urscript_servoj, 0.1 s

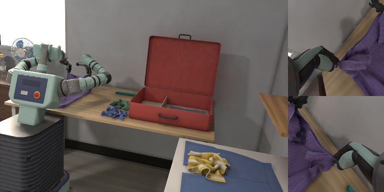R joints 102 53 -51 96 93 -105 86, 660 -106 149, 5 0 -100, 99 14 5, 1, tips 10 34 103, 15 46 104, 3 50 105. L joints 105 52 -55 92 94 -103 85, 669 95 152, 5 1 -100, -99 14 -5, 0, tips 10 -47 98, 17 -45 105, 2 -44 103. Torso joints 85. Base. Camera -1448 -1103 748, 93 21 -31, 25 -97 8
servoj([1.7828, 0.9293, -0.8929, 1.6707, 1.6309, -1.8348, 1.4967]) # right
rq_move(251) # right
set_thumb([0.010, 0.034, 0.103]) # right
set_index([0.015, 0.046, 0.104]) # right
set_middle([0.003, 0.050, 0.105]) # right
servoj([1.8384, 0.9054, -0.9548, 1.6101, 1.6324, -1.7899, 1.4748]) # left
rq_move(255) # left
set_thumb([0.010, -0.047, 0.098]) # left
set_index([0.017, -0.045, 0.105]) # left
set_middle([0.002, -0.044, 0.103]) # left
set_torso([0.085])
set_base([0.000, 0.000, 0.0000])

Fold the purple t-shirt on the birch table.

servoj([1.7838, 0.9297, -0.8931, 1.6714, 1.6334, -1.8360, 1.4978]) # right
rq_move(255) # right
set_thumb([0.016, 0.059, 0.090]) # right
set_index([0.016, 0.030, 0.097]) # right
set_middle([0.004, 0.040, 0.101]) # right
servoj([1.8394, 0.9057, -0.9548, 1.6106, 1.6349, -1.7911, 1.4757]) # left
set_thumb([0.016, -0.059, 0.091]) # left
set_index([0.017, -0.029, 0.097]) # left
set_middle([0.004, -0.038, 0.100]) # left
